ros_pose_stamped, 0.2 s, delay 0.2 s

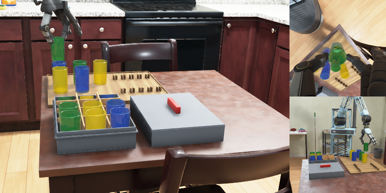R 465 389 947, 2 5 -100, 37 93 5, 49, tips 0 -38 176, 30 107 170, 0 34 178, -30 107 170. Camera 1056 -1082 1247, -14 93 -33, 99 16 3
pose: {position: {x: 0.4654, y: 0.3894, z: 0.9475}, orientation: {x: 0.187, y: 0.982, z: 0.025, w: 0.006}}
gripper: {position: 0.0488}
thumb: {thumb_x: 0.0000, thumb_y: -0.0379, thumb_z: 0.1755}
index: {index_x: 0.0303, index_y: 0.1068, index_z: 0.1703}
middle: {middle_x: 0.0000, middle_y: 0.0341, middle_z: 0.1779}
ring: {ring_x: -0.0303, ring_y: 0.1069, ring_z: 0.1701}

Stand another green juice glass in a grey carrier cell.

pose: {position: {x: 0.4975, y: 0.3182, z: 0.9845}, orientation: {x: 0.187, y: 0.982, z: 0.024, w: 0.005}}
gripper: {position: 0.0343}
thumb: {thumb_x: 0.0000, thumb_y: -0.0237, thumb_z: 0.1718}
index: {index_x: 0.0303, index_y: 0.0988, index_z: 0.1743}
middle: {middle_x: 0.0000, middle_y: 0.0138, middle_z: 0.1725}
ring: {ring_x: -0.0303, ring_y: 0.0989, ring_z: 0.1751}
